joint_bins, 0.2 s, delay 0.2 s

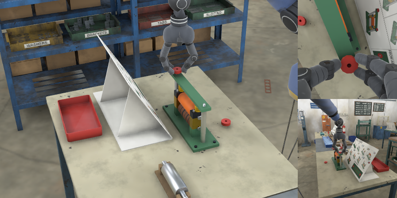R joints 151 40 -141 124 -63 32 -166, 620 -290 191, 1 0 -100, 83 -55 1, 24, tips 0 -23 176, 15 24 178, -15 24 178. Torso joints 517. Base. Camera 1438 1013 1034, -39 -75 -54, -87 48 -3

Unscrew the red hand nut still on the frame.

124 131 134 127 122 126 192 56 128 125 128 128 130 128 128 131 128 128 128 128 128
